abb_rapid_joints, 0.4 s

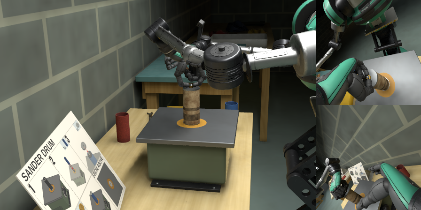R joints 33 55 -18 85 133 -64 9, 522 -228 337, -26 95 -18, 96 27 -1, 96, tips 15 -12 123, 21 106 124, 4 106 125, -13 107 122, -28 104 102. L joints 85 15 -69 69 111 -106 -91, 455 4 286, 0 0 -100, 87 49 0, 3, tips 17 -33 107, 19 -59 108, 6 -43 75, -10 -40 66, -21 -39 60. Torso joints 265. Base. Camera 237 1272 633, 24 -92 -30, -97 -24 -4
T_ROB_R: MoveAbsJ [33.4,54.5,-18.4,84.8,133.0,-64.0,8.8], vmax, fine, tool0;
T_ROB_R: g_MoveTo 96.0;
T_ROB_R: Set_thumb [15.1,-12.1,123.1];
T_ROB_R: Set_index [21.1,105.7,124.2];
T_ROB_R: Set_middle [4.0,106.4,125.3];
T_ROB_R: Set_ring [-12.5,106.8,121.6];
T_ROB_R: Set_little [-28.1,104.4,102.2];
T_ROB_L: MoveAbsJ [84.7,15.1,-69.2,69.0,111.2,-106.2,-90.7], vmax, fine, tool0;
T_ROB_L: g_MoveTo 2.6;
T_ROB_L: Set_thumb [17.5,-33.3,106.5];
T_ROB_L: Set_index [18.6,-58.6,107.9];
T_ROB_L: Set_middle [6.3,-43.3,74.5];
T_ROB_L: Set_ring [-9.8,-40.0,66.3];
T_ROB_L: Set_little [-21.4,-39.0,60.1];
Set_torso [265.2];
Set_base [0.0,0.0,0.0];

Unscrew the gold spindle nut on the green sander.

T_ROB_R: MoveAbsJ [33.4,54.6,-18.4,84.9,133.0,-64.0,8.8], vmax, fine, tool0;
T_ROB_R: Set_thumb [14.9,-12.0,123.1];
T_ROB_R: Set_index [21.1,105.6,124.3];
T_ROB_R: Set_middle [3.9,106.3,125.3];
T_ROB_R: Set_ring [-12.6,106.7,121.6];
T_ROB_R: Set_little [-28.2,104.3,102.2];
T_ROB_L: MoveAbsJ [82.7,19.9,-67.4,75.3,110.5,-99.0,-78.9], vmax, fine, tool0;
T_ROB_L: g_MoveTo 0.6;
T_ROB_L: Set_thumb [20.5,-56.8,91.7];
T_ROB_L: Set_index [22.8,-37.0,92.3];
T_ROB_L: Set_middle [6.4,-43.4,69.9];
T_ROB_L: Set_ring [-9.8,-40.0,61.6];
T_ROB_L: Set_little [-20.4,-40.1,55.3];
Set_base [-0.1,0.0,0.0];
